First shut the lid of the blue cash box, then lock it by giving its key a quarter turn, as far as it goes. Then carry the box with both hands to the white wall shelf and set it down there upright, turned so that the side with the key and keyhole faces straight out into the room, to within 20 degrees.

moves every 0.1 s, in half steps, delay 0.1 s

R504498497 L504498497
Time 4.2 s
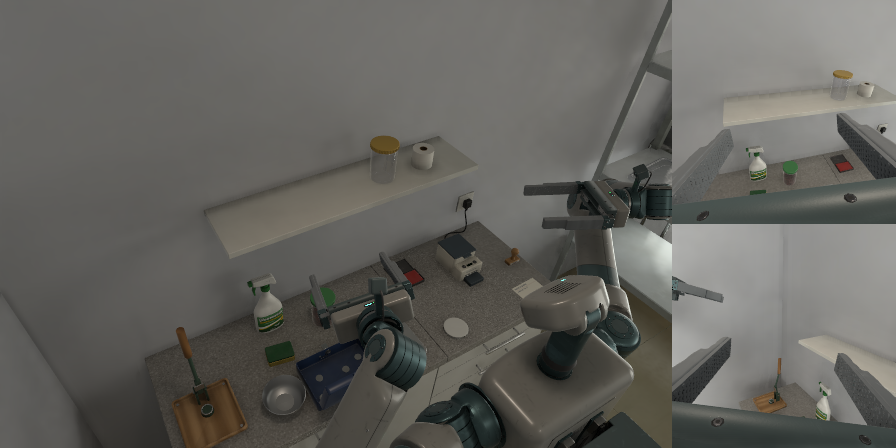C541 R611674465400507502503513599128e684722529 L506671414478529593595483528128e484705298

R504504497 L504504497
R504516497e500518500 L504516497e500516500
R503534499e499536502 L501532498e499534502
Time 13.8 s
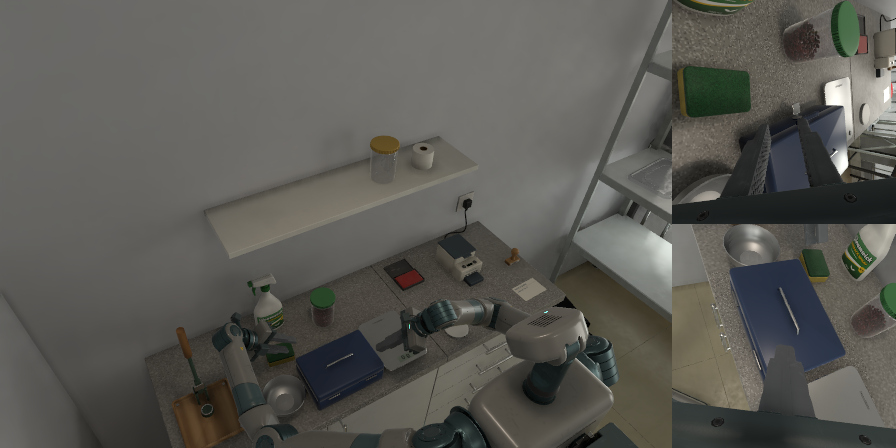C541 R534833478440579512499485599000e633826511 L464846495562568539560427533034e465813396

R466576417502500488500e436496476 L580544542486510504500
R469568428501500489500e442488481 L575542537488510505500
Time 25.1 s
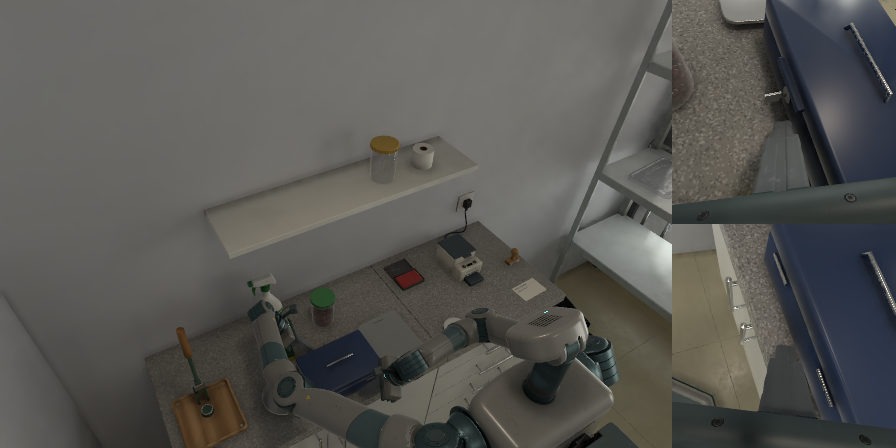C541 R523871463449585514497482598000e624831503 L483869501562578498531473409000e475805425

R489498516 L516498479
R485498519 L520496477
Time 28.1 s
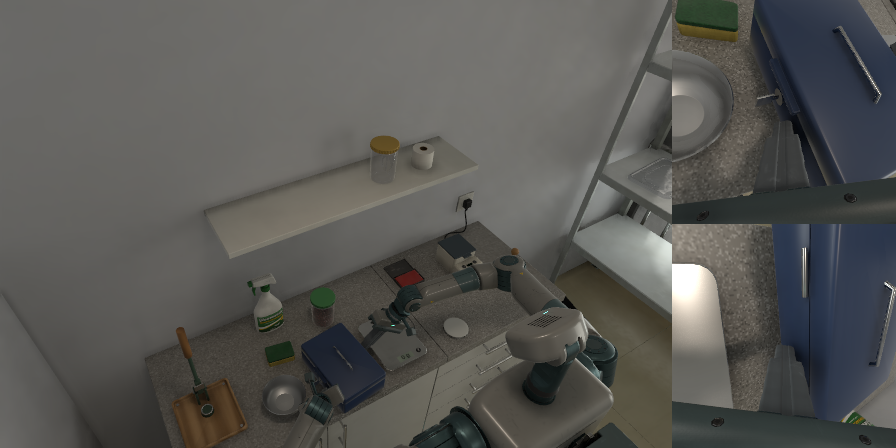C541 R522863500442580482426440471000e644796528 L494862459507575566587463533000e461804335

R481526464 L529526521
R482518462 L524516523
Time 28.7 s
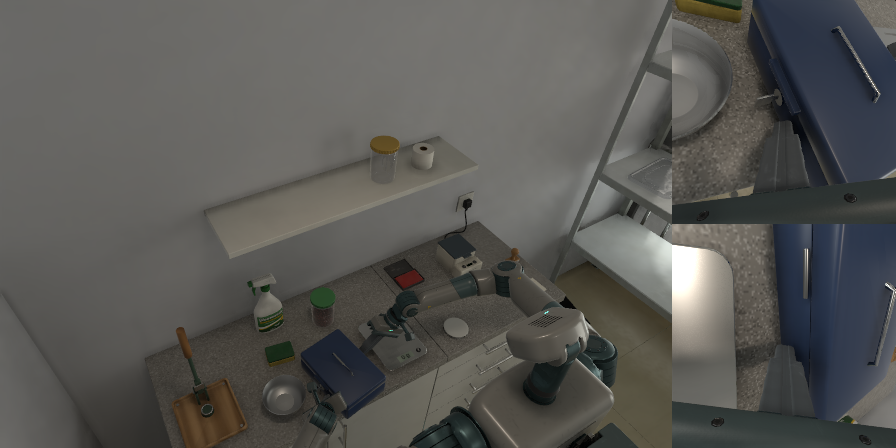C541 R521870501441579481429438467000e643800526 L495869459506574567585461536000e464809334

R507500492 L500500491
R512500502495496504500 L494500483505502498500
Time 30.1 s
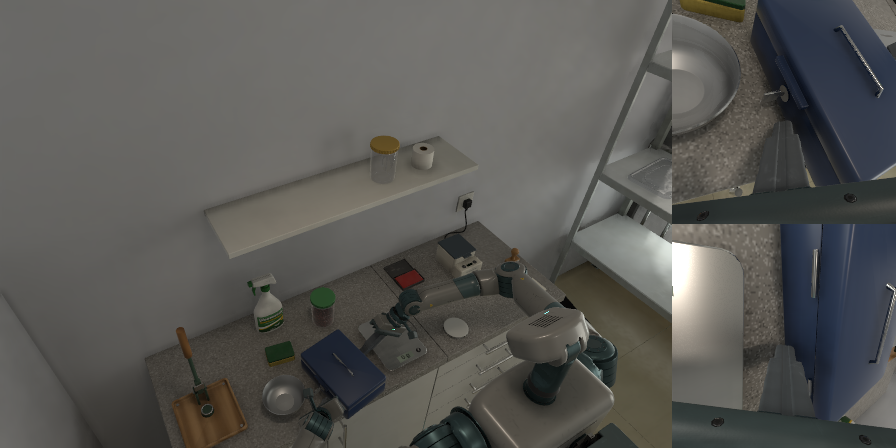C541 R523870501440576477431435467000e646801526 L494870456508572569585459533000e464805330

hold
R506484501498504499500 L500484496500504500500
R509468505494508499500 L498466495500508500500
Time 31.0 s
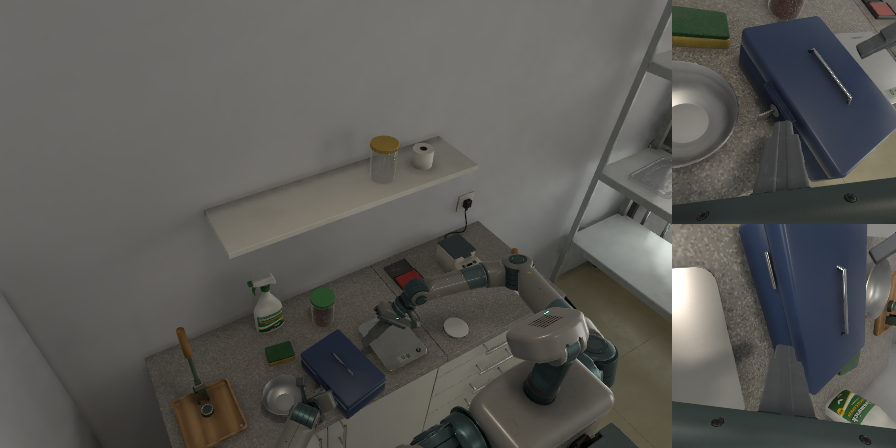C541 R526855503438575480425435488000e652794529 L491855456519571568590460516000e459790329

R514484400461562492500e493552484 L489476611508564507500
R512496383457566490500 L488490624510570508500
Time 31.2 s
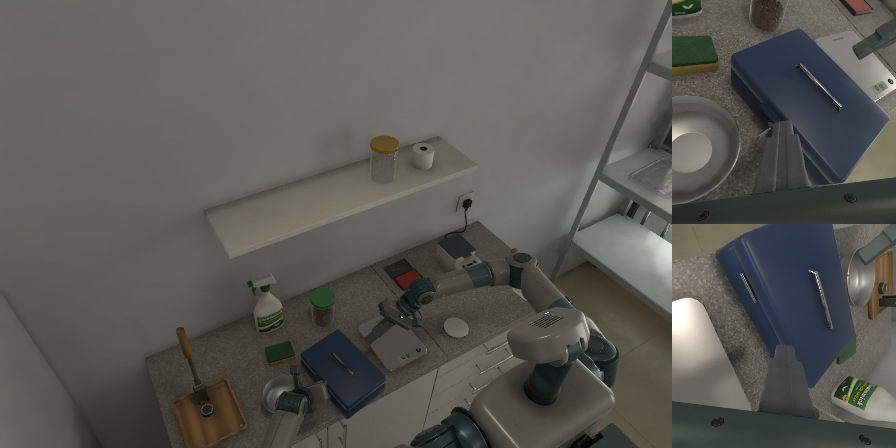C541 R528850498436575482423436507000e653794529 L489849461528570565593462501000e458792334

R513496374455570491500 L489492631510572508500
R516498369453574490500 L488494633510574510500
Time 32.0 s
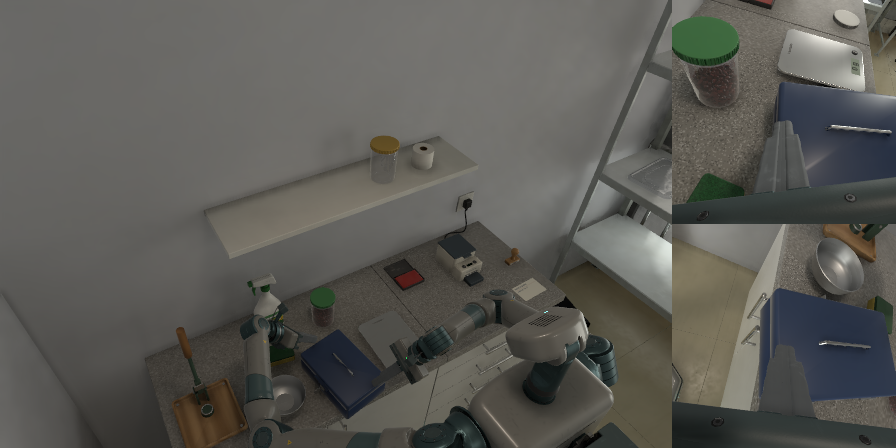C541 R532850459436577496456468584000e636824513 L483848503564568534566473430000e463809398

R503560463478536495500e493564448 L502560529504534509500
R498564487486524497500 L506568506502522508500
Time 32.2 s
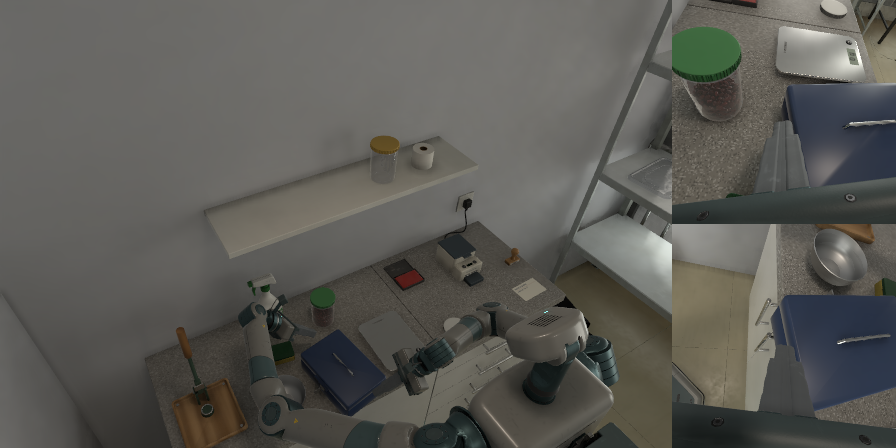C541 R532853452437578498469477592000e633831507 L482851509568569526556475421000e468806412

R497562501490516497500 L507566492502514505500
R497554505494510499500 L506556490501510503500
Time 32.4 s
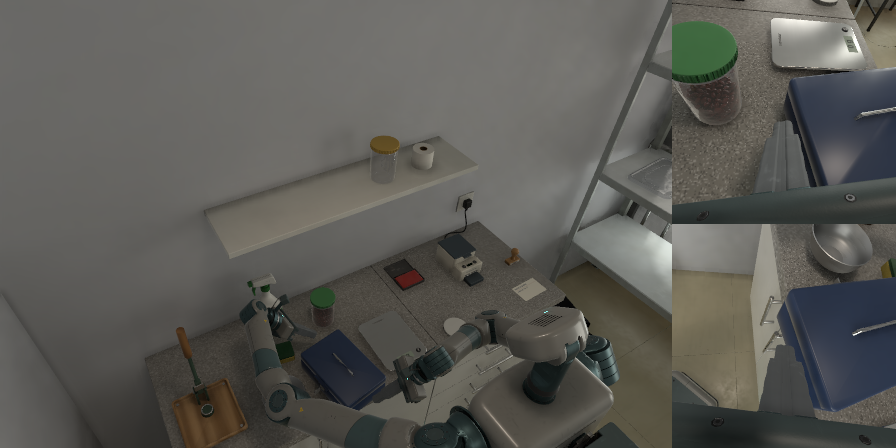C541 R532859451438578500477482596000e633836503 L483856511568570521549477416000e471806418

R499542506496508500500 L505544491501506503500
R500530504 L504530493501504503500
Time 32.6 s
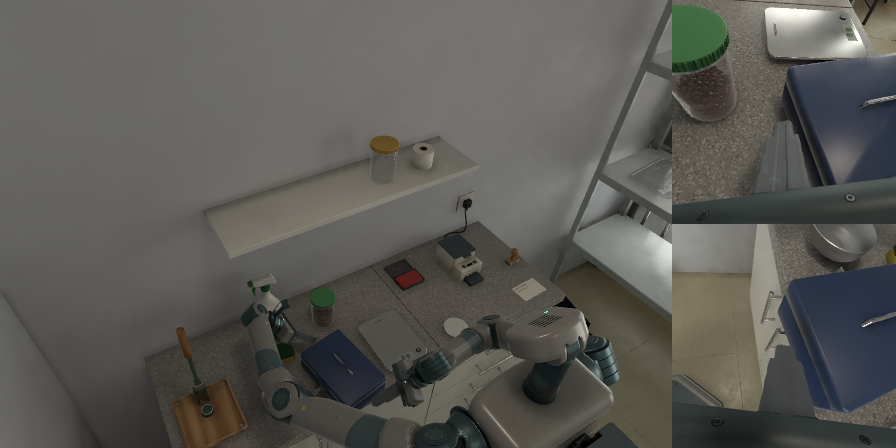C541 R531864451439579500481485597000e635840500 L483863510569570519546478414000e473808420

R501516503497504501500
L505506496
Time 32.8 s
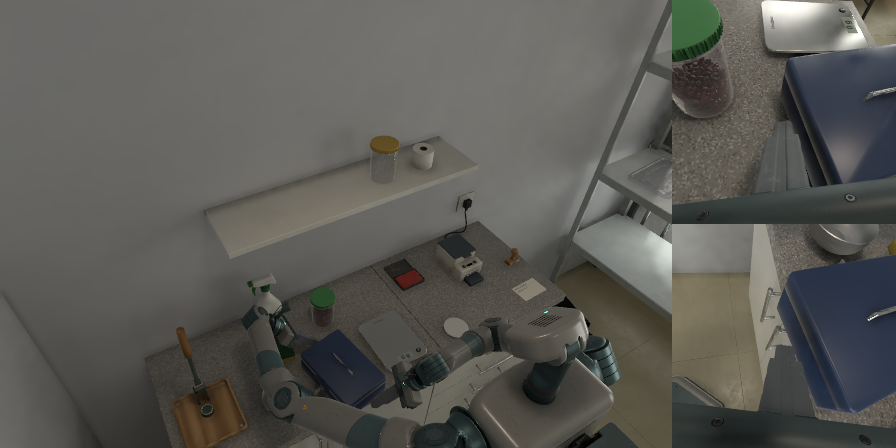C541 R531867451439579501482485597000e636840500 L483865509568571518546478414000e474809420

hold
R504498497500500500500
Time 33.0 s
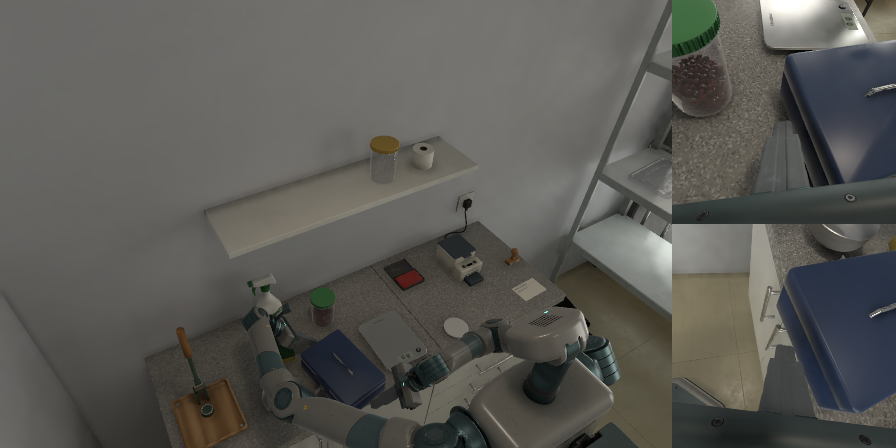C541 R531868452438579500483486598000e637841499 L483866509568571518545478413000e474809420

hold
R503498499
R497498505 L508496493
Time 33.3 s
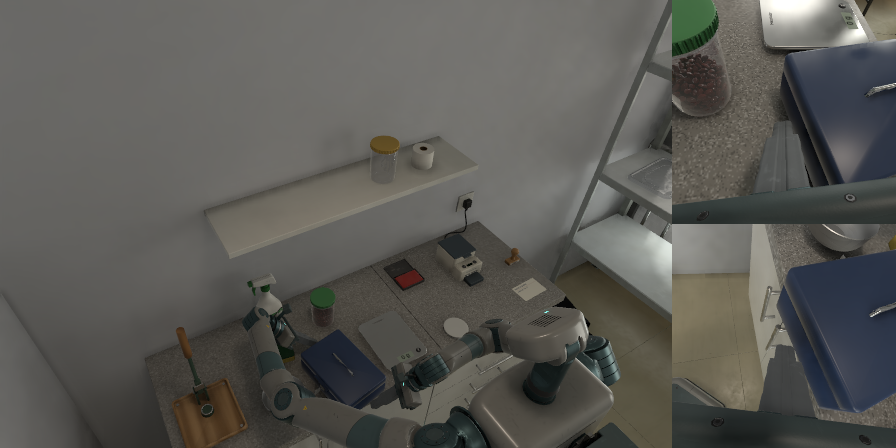C541 R531868452439579500483486598000e637841499 L483866509568571518545478414000e474809420

R489496515 L515496485
R484496521 L522496478
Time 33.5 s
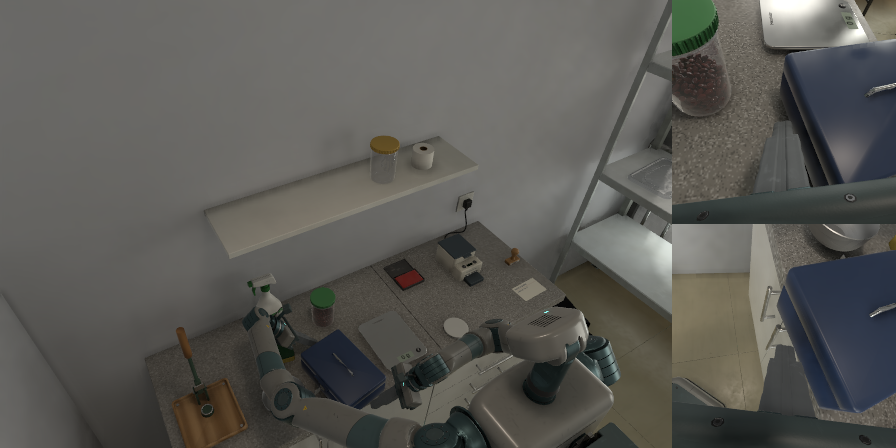C541 R531868452439579500483486598000e637841499 L484866509568571518545478414000e474809419

R482496524 L525496472500502500500
R482498524 L524496474
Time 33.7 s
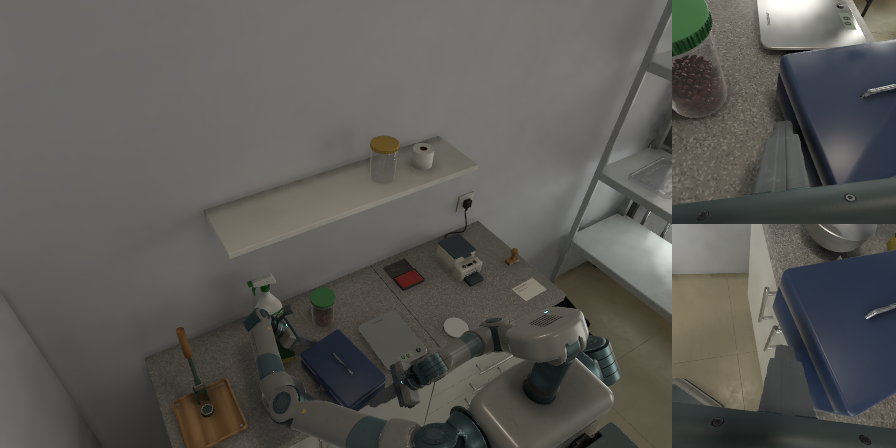C541 R529867454439579500483486598000e636840500 L485866507568571518545478414000e472811415

R485496523 L524496474
R484488528 L524488474498502499500
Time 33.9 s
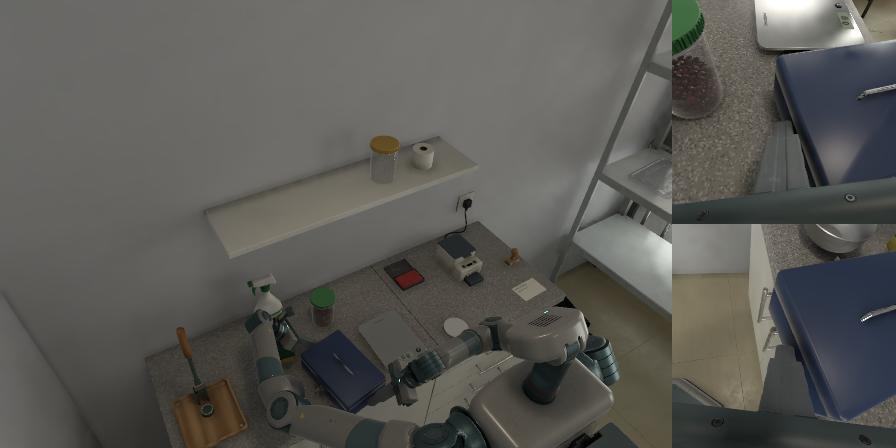C541 R529867454439579498481488597000e636839501 L486866506567572520547480414000e471812412

R486476529503502502500 L522478473497502496500
R489454533505500503500 L518460471494500494500
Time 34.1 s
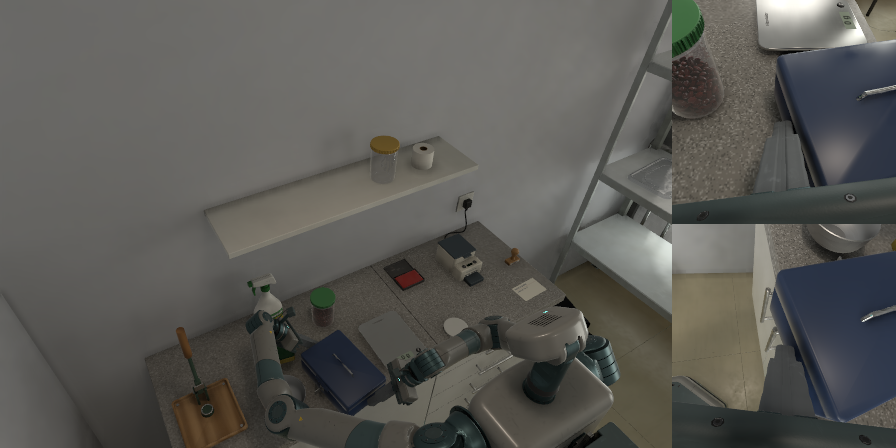C541 R529867454440580496479489597000e635838502 L486865506566572522548482414000e469812410

R491430536508498507500 L517440473492498493500
R494406543511496504500 L516418472492494493500
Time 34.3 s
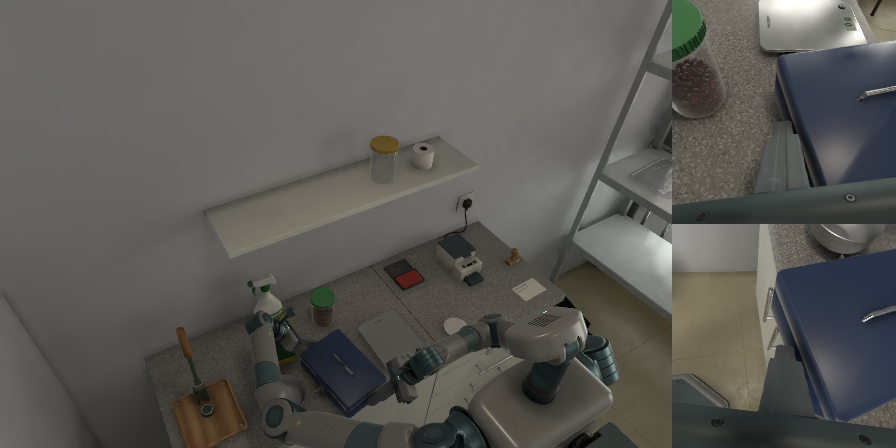C541 R529866453441581495478490597000e635837503 L485863505565572523550483415000e469812408

R497390546517492498500 L512402470492490493500
R500376553524484490500 L508390465493484492500
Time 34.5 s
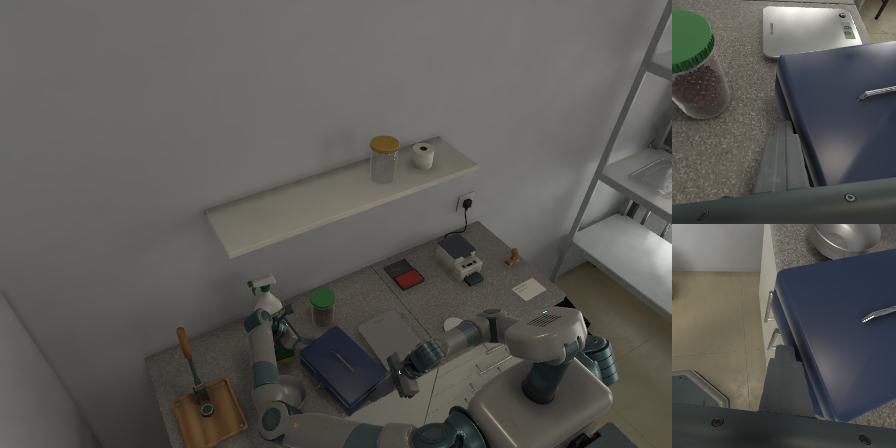C541 R530860454442581493474490596000e634833506 L484857505564572525553483417000e467810406

R503366561531476485500 L503380463493478492500
R506362572536466486500 L498376458491470491500
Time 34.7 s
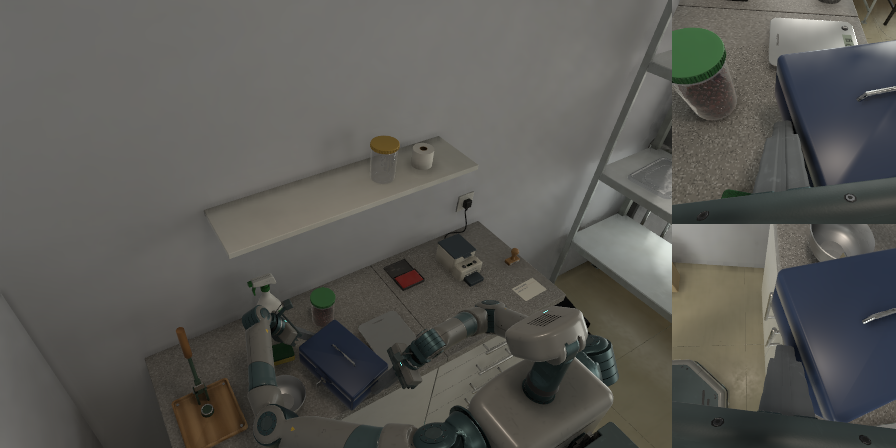C541 R531851456446584492468488594000e630825510 L483848504562572530558483420000e464807401

R506360584539460487500 L498374455491462491500
R505362590540456490500 L500374454492458489500
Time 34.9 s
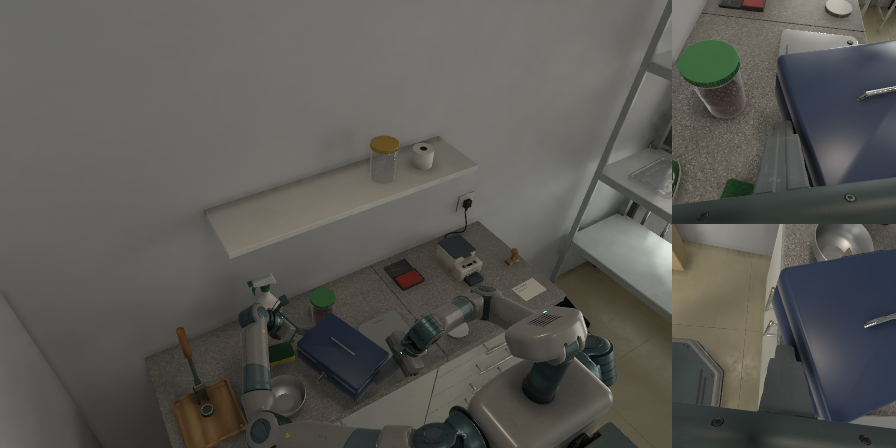C541 R533841460453588493456484588000e625814515 L480838502559572536566483427000e460804395

R501364592542454491500 L506374453494458490500
R497364592542454494500 L510374453495458488500
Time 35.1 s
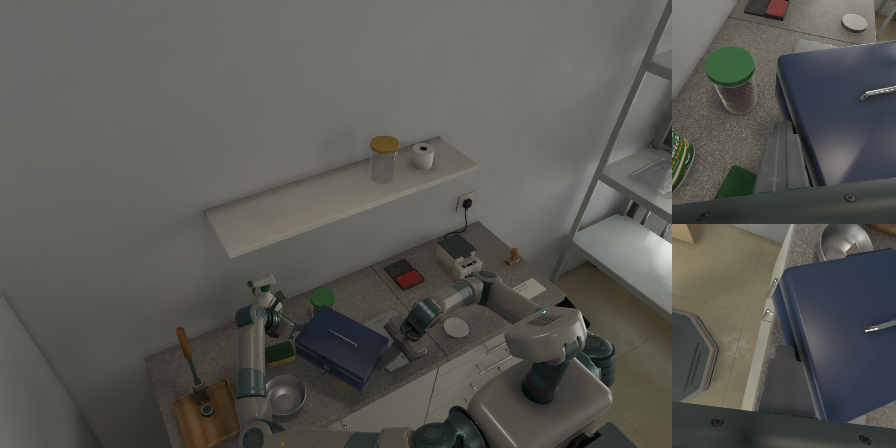C541 R536831466459591494443479579000e623801520 L476828499553572545576483437000e457800388

R490364591542452498500 L515376453495458488500
R485364588542452503500 L521376454496458486500
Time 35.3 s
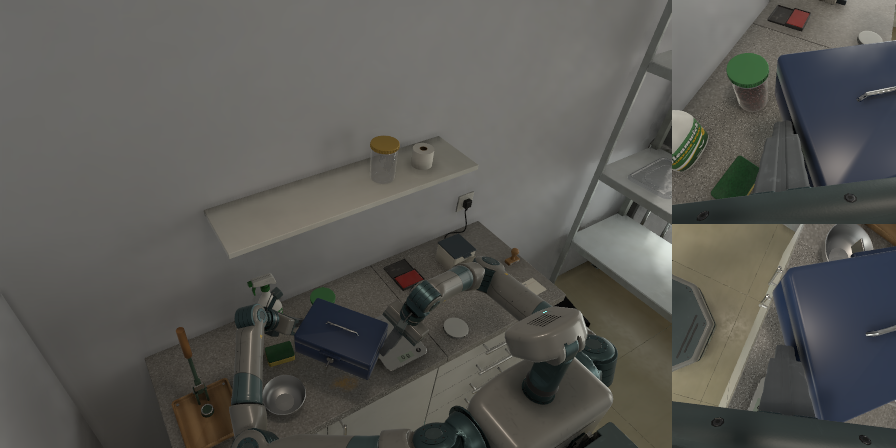C541 R537820472465594497430476567000e623788523 L474818496546572552585483449000e454795380

R481364588543450506500 L526374457496458486500
R477364583543450510500 L532374458496458486500
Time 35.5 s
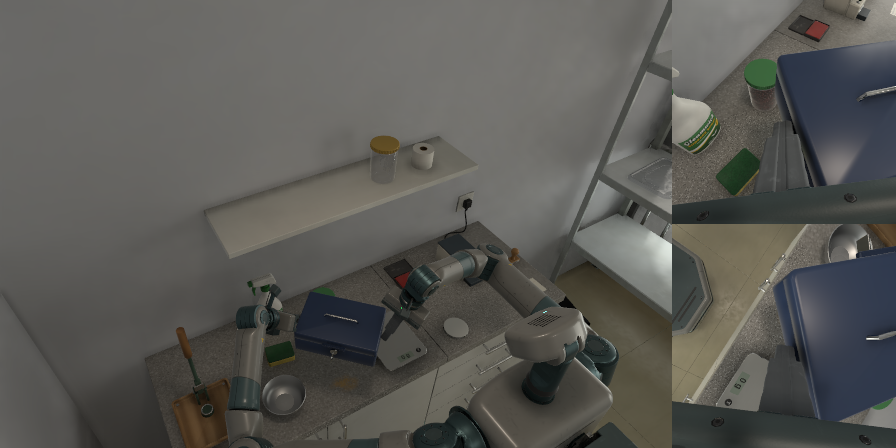C541 R538810479468595501420472553000e623777525 L472808492537572559591483463000e453791374

R471364580543450513500 L537374459498458487500
R466360577544450515500 L542370462501458487500
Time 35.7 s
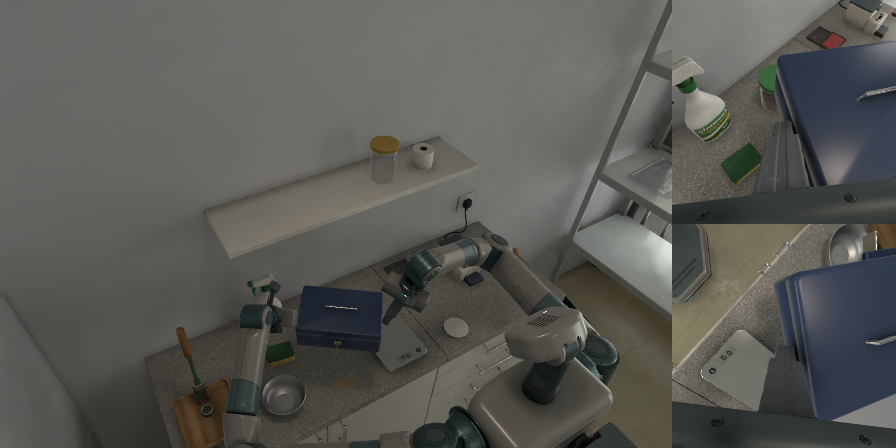C541 R538797488469595508411468532000e625763526 L470796488526572564596482481000e451783367

R462354573545450518500 L545364465502460488500
R460348563545452523500 L549356470502464488500
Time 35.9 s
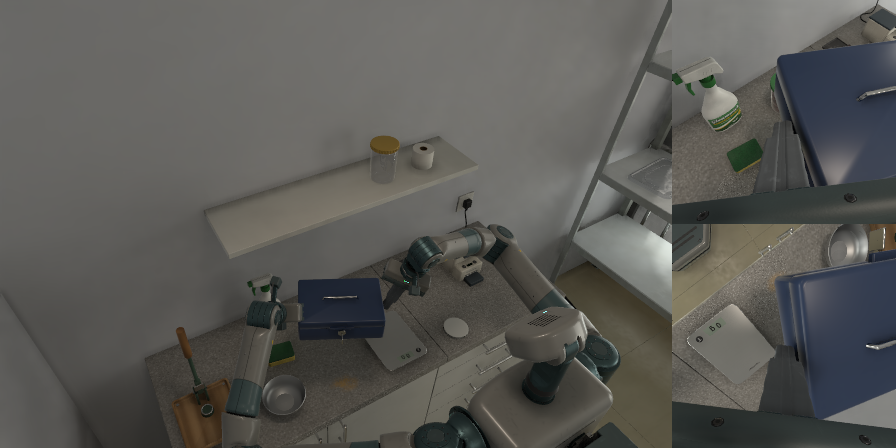C541 R538790493467594512408466519000e626759527 L470788485519572567598482492000e451781366

R460344551544456524500 L552352476502468488500
R462340539544462527500 L552348485502476488500
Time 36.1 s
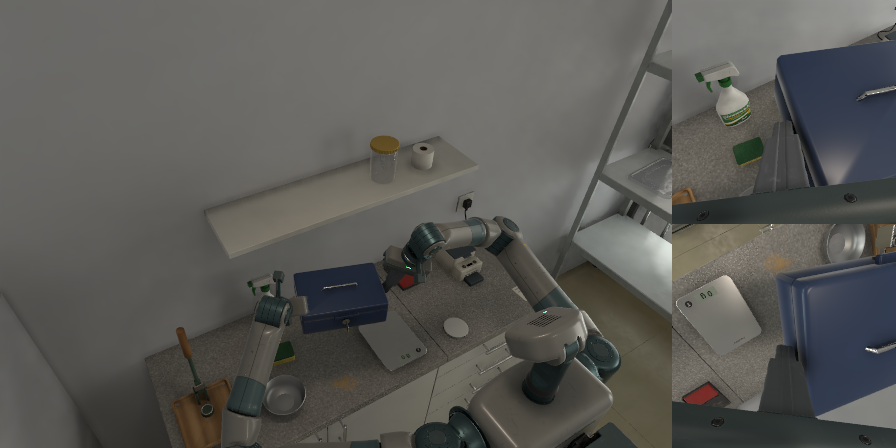C541 R536775501462591520407462498000e629747526 L471774481507571570598481509000e450773367

R467338527545468530500 L551344492504482489500
R469336515544474532500 L549342498506490490500
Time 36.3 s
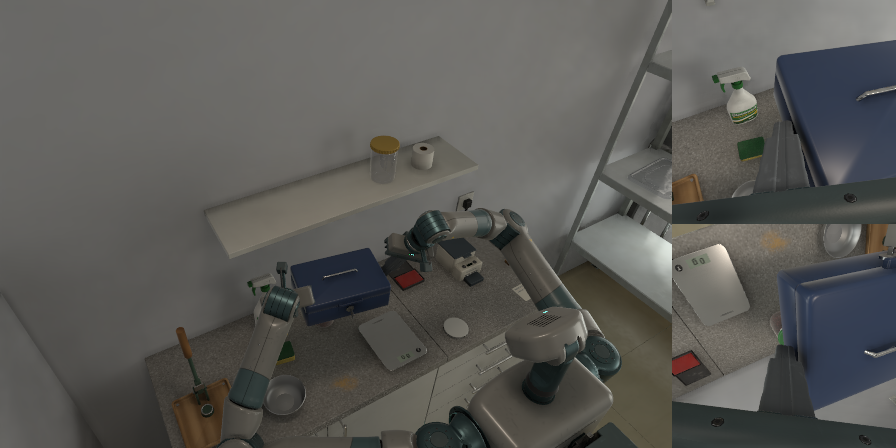C541 R535766504458587525409460487000e630744525 L472766479502572570596480517000e450770369

R472336505544478532500 L548340500506494490500
R477334496544482532500 L546340503505498491500
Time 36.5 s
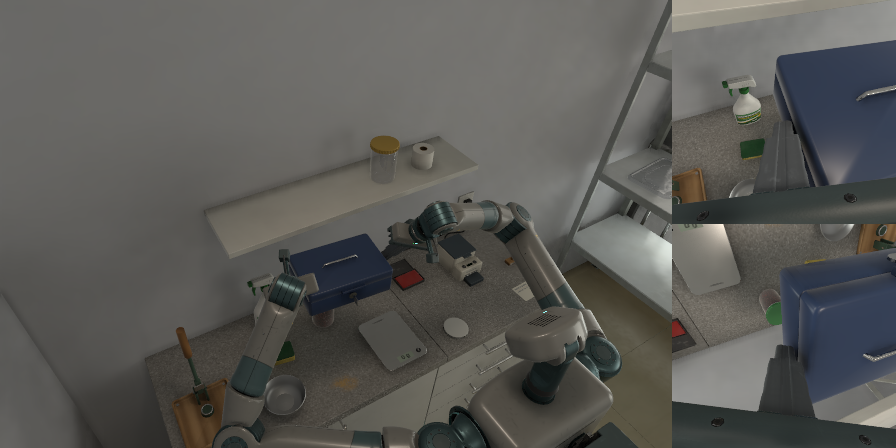C541 R534753508452581533413458475000e632736524 L473753478498572570595480524000e450763375

R477336492543484533500 L544340507505502491500e523404570
R475352495538486530500 L539356517507504492500e525402553
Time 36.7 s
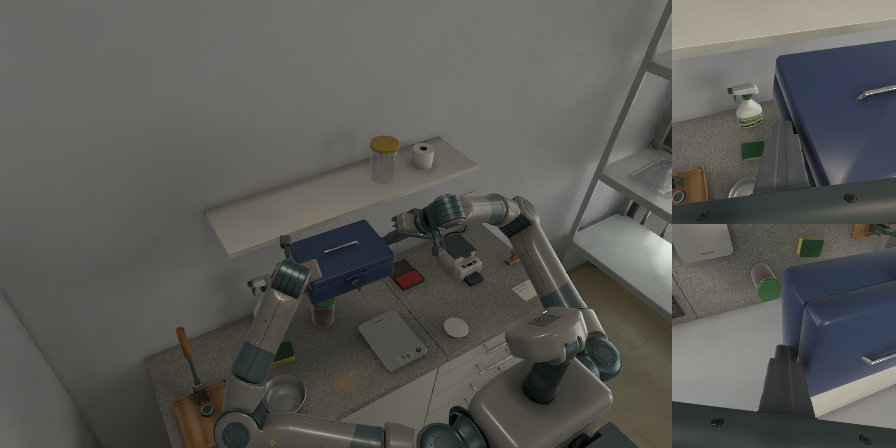C541 R534741509446574541416457467000e634729522 L474741477496572570594479527000e451756380

R469376503530486528500 L530380528507504492500e524414539
R466412508520488522500 L525414537
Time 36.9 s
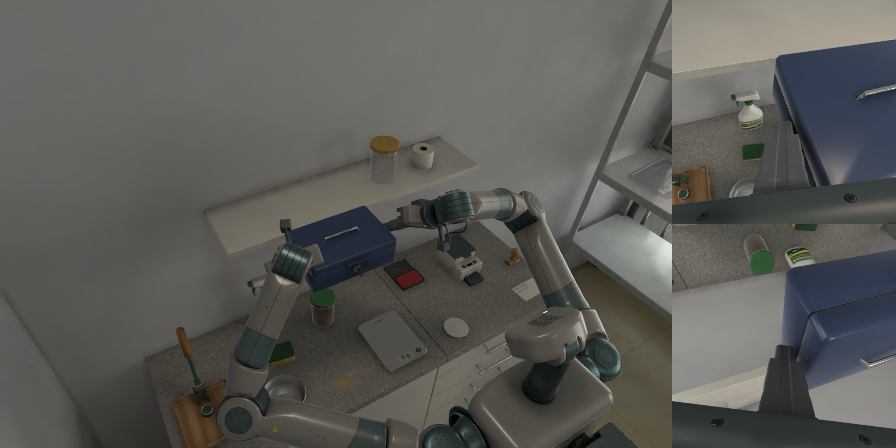C541 R533726511440563549420457458000e636721519 L475726477495572570593478529000e454743385

R463444509513490518500 L521444539
R467470502507490513500 L522470535
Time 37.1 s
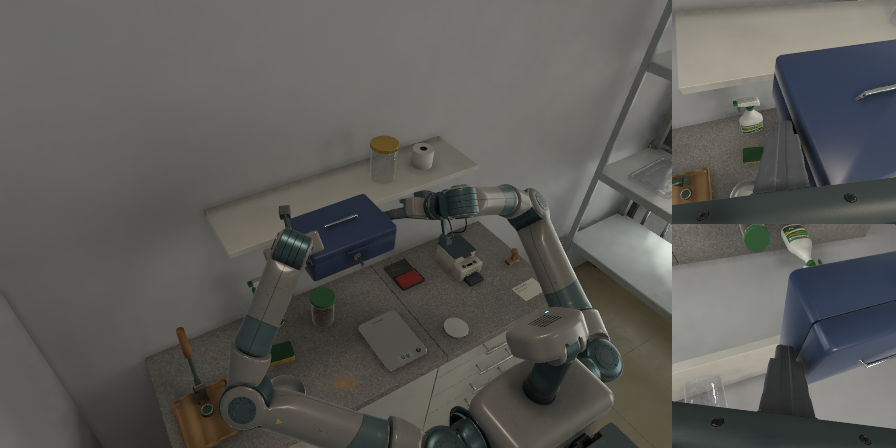C541 R532720513438559552422457456000e636720519 L474721478494572570593478531000e455740386

L527482526
L531488518
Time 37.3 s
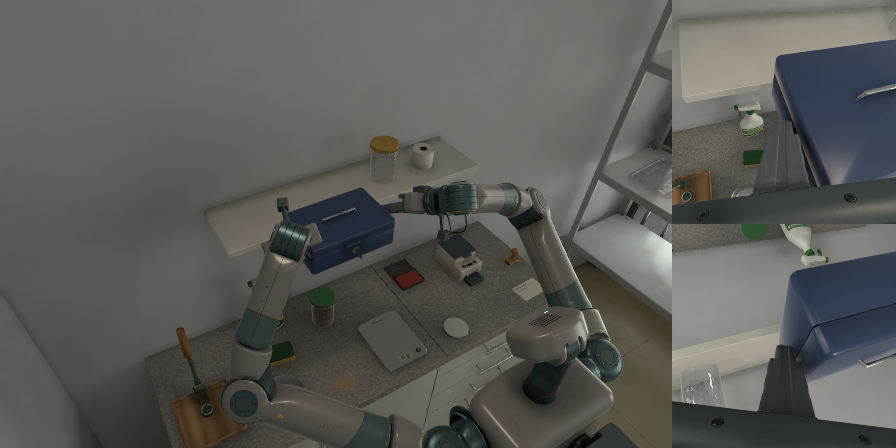C541 R531718515437557553422457454000e636720519 L473719480494572570593478531000e456738388

hold
R482490474
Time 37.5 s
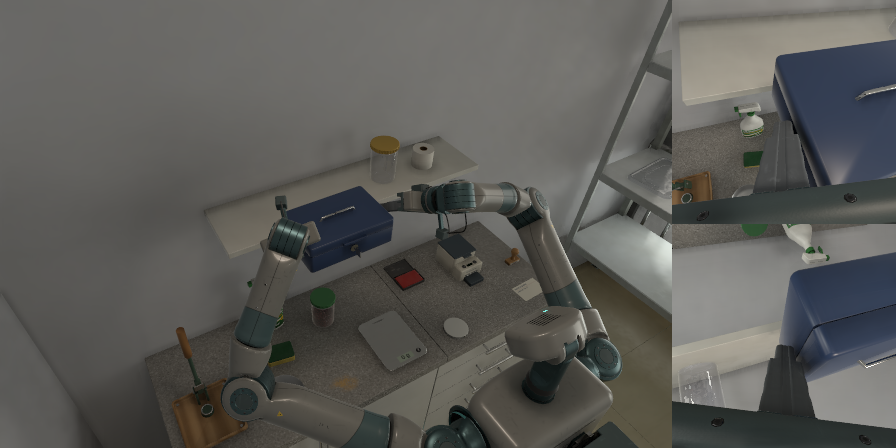C541 R531717516437557553422457454000e636720519 L472719481494572570592478531000e456738388

hold
hold
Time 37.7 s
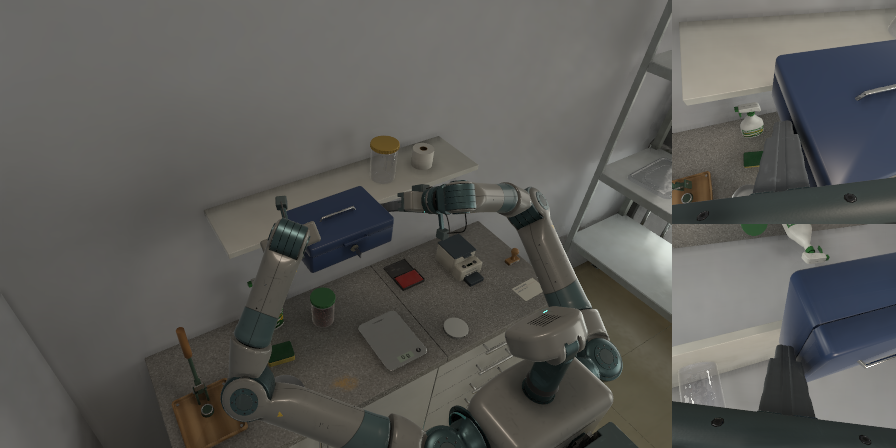C541 R531717516437557553422457454000e637720519 L473718481494571570593478531000e456738388

hold
R472494489 L527492526
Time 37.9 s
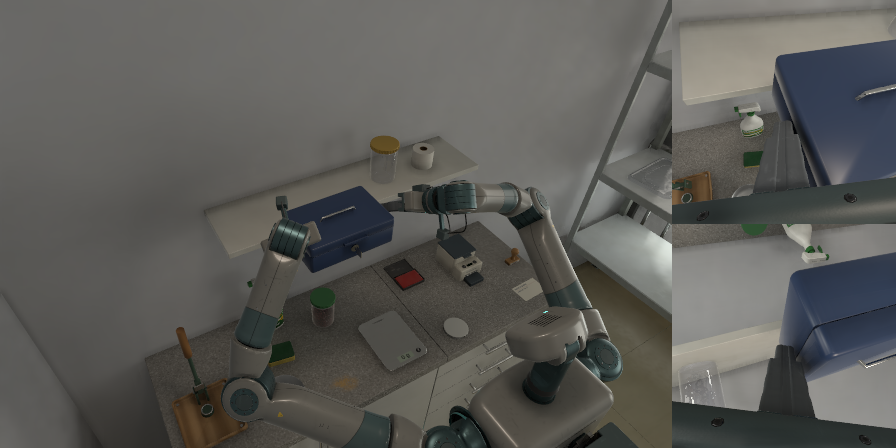C541 R531717516437556554422457454000e637720519 L473718481494571570593478531000e456738388

R465494501 L520492539
R455496523 L510494560
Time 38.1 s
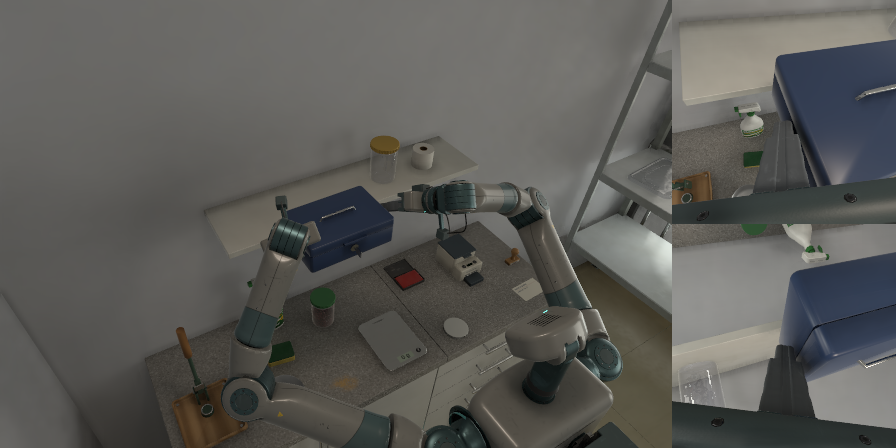C541 R531717516437556554422457454000e636720519 L472718481494571570592478531000e456738388

R445496540 L498496581
R436498561e470540508 L488496599
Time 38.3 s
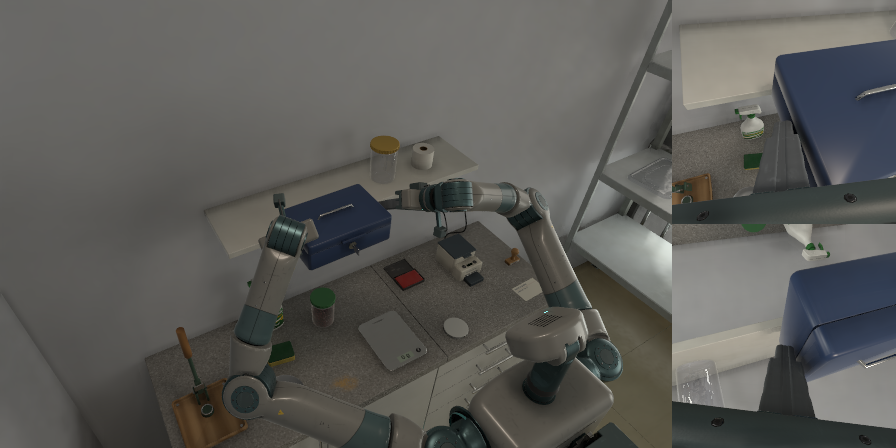C541 R528717520437556554422457454000e636721519 L470718485494571570592477531000e457738392

R428498572 L482496611
R424500579500492509500 L478496618
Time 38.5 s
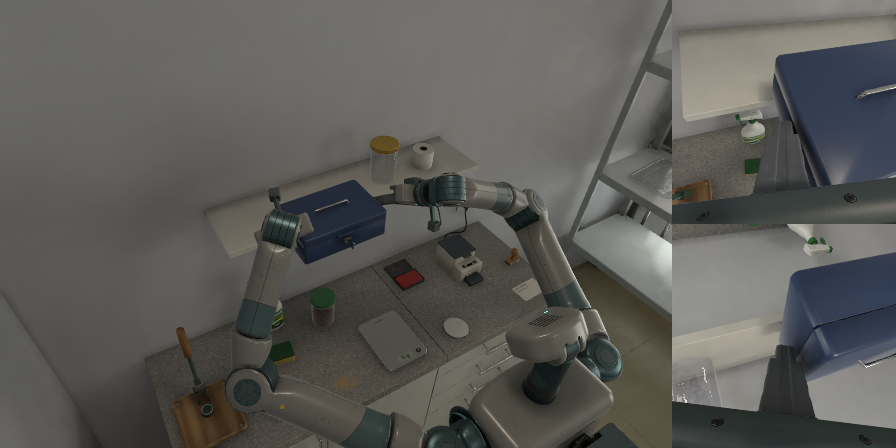C541 R525717525437556553422457454000e635722519 L467719490495572570592477531000e457738394

R424498579 L477496620506510497500
R424498579 L478494618
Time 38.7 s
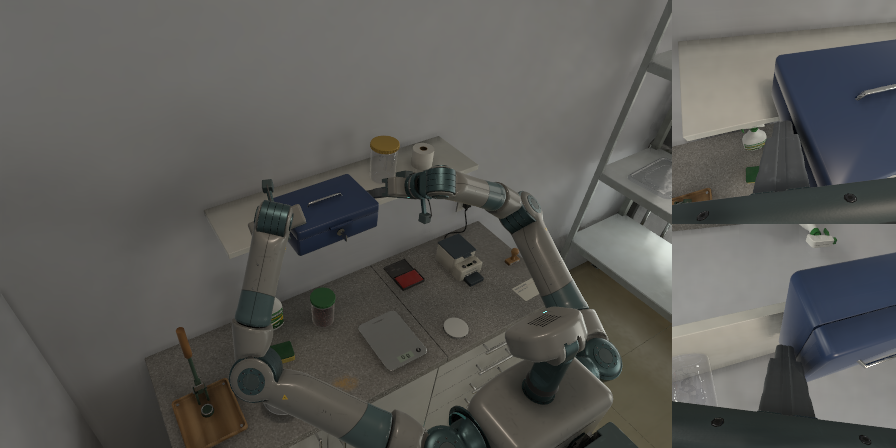C541 R521718534437557553422457454000e632725520 L463719499495572569592477530000e459737399

R425498577 L478494618506510497500
R424496579 L478494618
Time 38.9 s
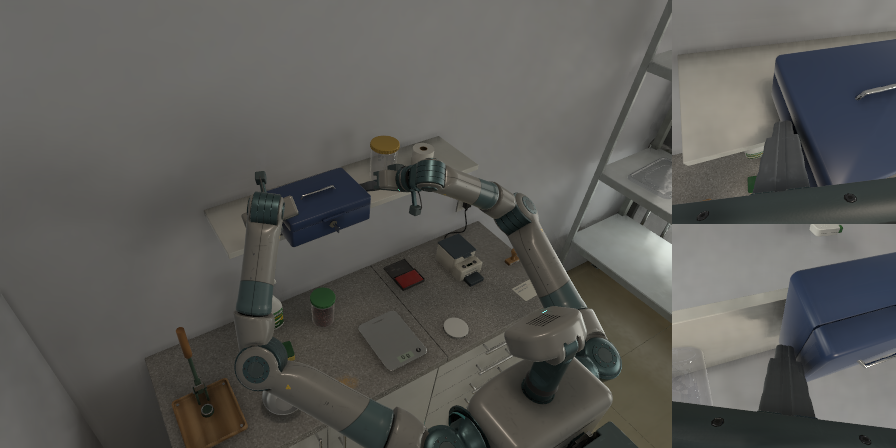C541 R516719542437556554422457454000e629726519 L458720508495572570593477530000e462736405

R428498576500492509500 L479496616
R433504563 L486502602
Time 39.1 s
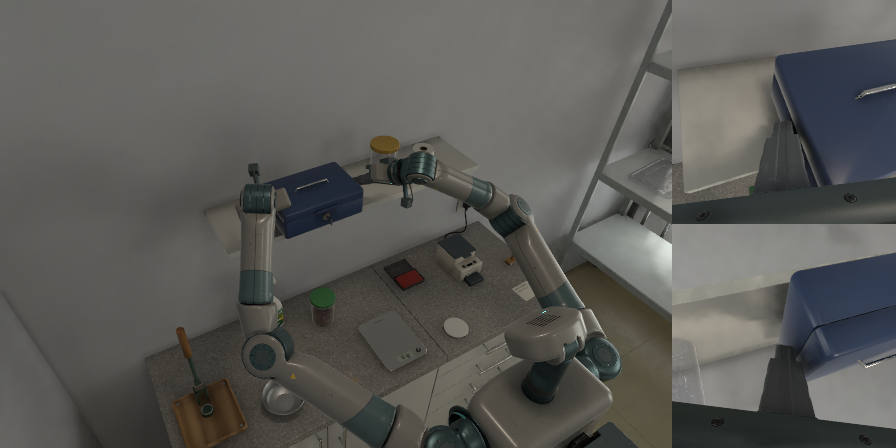C541 R510719553437556553422457454000e624727518 L452720518496572570593477529000e468732415

R443512544 L497510583506508497500
R457516520 L512512557
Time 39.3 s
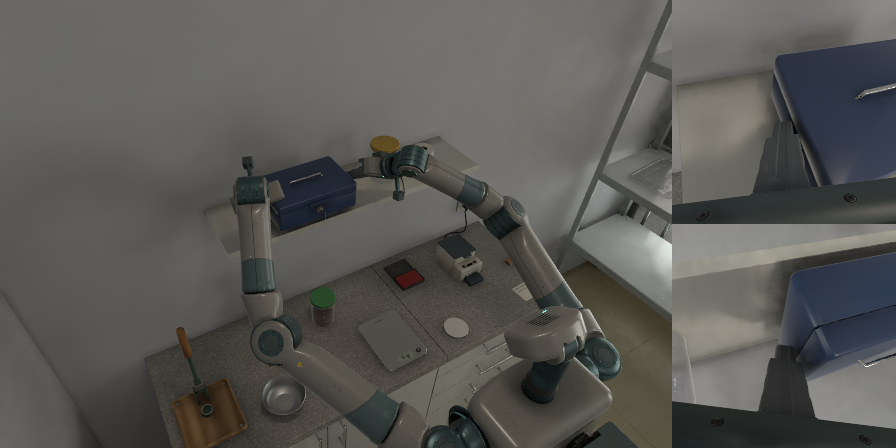C541 R507720559437556553422457454000e622727517 L448721525496572570593477529000e470731418

R468518496 L522514535
R476514482 L530512519
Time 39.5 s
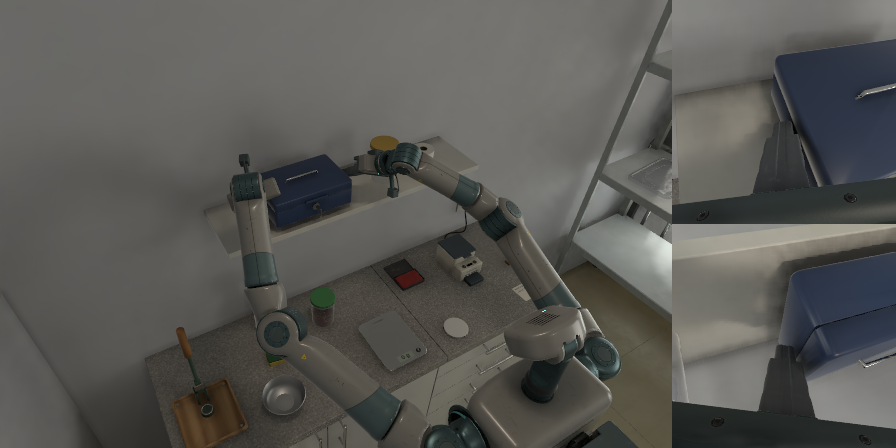C541 R504722564437556553422457454000e619728516 L446724529496572570593477529000e472730421

R480512475 L533508514
R481508473 L534504512
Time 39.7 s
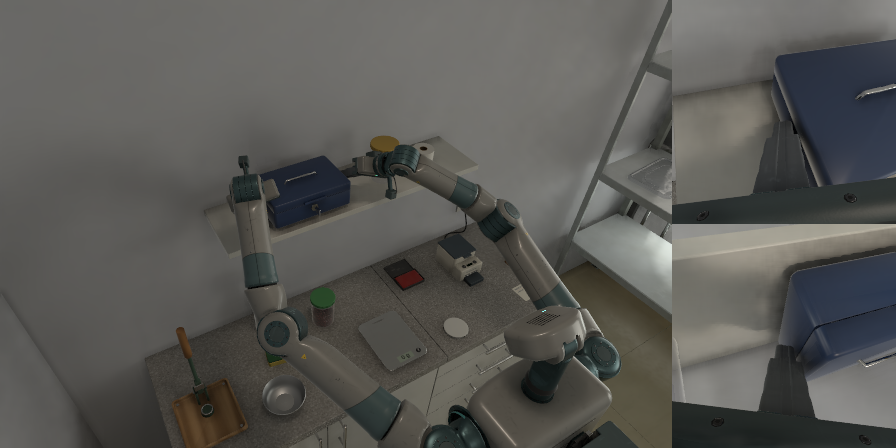C541 R504724565437556554422457454000e619730517 L445726530496571570593477529000e472732421

R481506476 L534502512
hold
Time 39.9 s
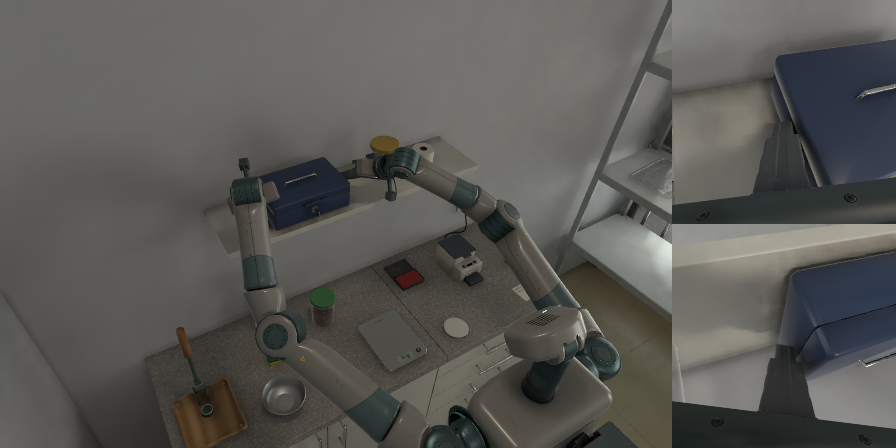C541 R504726565437556554423456454000e620731518 L445727530496571570593477529000e470734421

hold
hold
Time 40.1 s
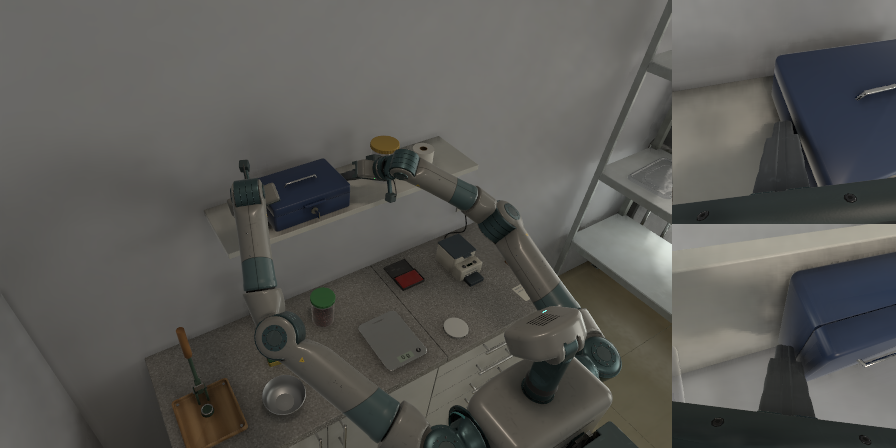C541 R504727565437556554423456454000e620731518 L445728530496571570593477529000e470734421

R482494474
R481498476 L536492513
R481504476 L534498512
R481508476 L534502512
